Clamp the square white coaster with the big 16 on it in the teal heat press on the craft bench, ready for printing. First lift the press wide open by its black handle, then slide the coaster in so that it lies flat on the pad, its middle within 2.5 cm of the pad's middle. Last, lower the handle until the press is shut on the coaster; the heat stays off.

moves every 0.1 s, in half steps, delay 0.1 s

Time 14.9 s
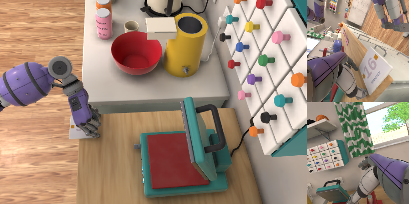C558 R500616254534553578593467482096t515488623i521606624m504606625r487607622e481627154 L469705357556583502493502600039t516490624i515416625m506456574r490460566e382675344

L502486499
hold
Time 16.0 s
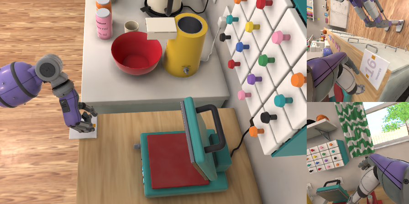C558 R500616254534553578593467482096t515488623i521606624m504606625r487607622e481627154 L464700357568572513510473596019t515477624i515430626m506456574r490460566e375675341

L460504497544528481500i500502500
L458504498544528481500t501493498i501509498m500500499r500500499
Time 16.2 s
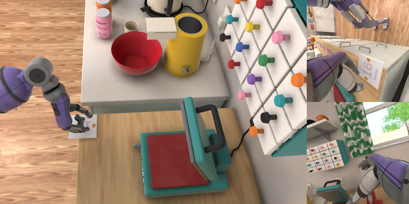C558 R500616254534553578593467482096t515488623i521606624m504606625r487607622e481627154 L460700356575564517518456588014t515473624i515432626m506456574r490460566e369676337

L458502498546530480500t500499500i500501500m499500500r500501500
L460502497546530480500t500496499i500506499m500500499r500500499
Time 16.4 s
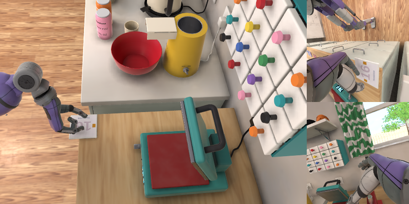C558 R500616254534553578593467482096t515488623i521606624m504606625r487607622e481627154 L455700356581555519523440577012t515473624i515434625m506456574r490460566e363677332

L460502497544528479500t500491498i501510497m500500497r500500498
L462504499544528479500t500501500i500498500m500500501r500500501
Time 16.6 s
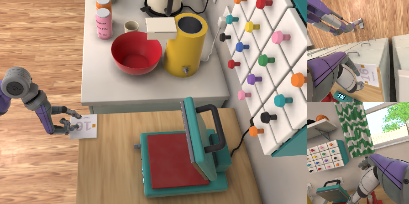C558 R500616254534553578593467482096t515488623i521606624m504606625r487607622e481627154 L451700356587546519526426562009t515471624i515437625m506457574r490460566e357678325

L465506500544528481500m500500501r500500501
L465512500539524484500t500506502i499492502m500500502
